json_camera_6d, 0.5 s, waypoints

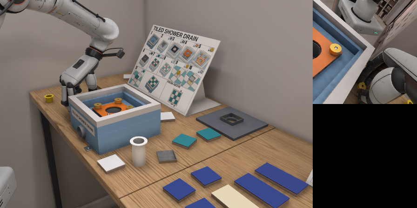R -269 20 1083, 0 91 41, -74 28 -61, 15, tips 21 46 176, 34 82 178, 9 82 178, -14 59 81, -31 59 73. Base. Camera 492, 1 -91 -41
{"arm": {"position": [-0.269, 0.020, 1.083], "rotation": [0.673, 0.303, -0.675, -0.740, 0.281, -0.611], "gripper": 0.015, "thumb": [0.021, 0.046, 0.176], "index": [0.034, 0.082, 0.178], "middle": [0.009, 0.082, 0.178], "ring": [-0.014, 0.059, 0.081], "little": [-0.031, 0.059, 0.073]}, "base": [0.000, 0.000, 0.000]}

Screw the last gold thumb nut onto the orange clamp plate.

{"arm": {"position": [-0.268, -0.042, 1.052], "rotation": [0.940, 0.143, -0.309, -0.339, 0.487, -0.805], "gripper": 0.000, "thumb": [0.023, 0.057, 0.173], "index": [0.033, 0.076, 0.176], "middle": [0.009, 0.077, 0.176], "ring": [-0.014, 0.061, 0.079], "little": [-0.030, 0.059, 0.072]}, "base": [0.000, 0.000, 0.000]}
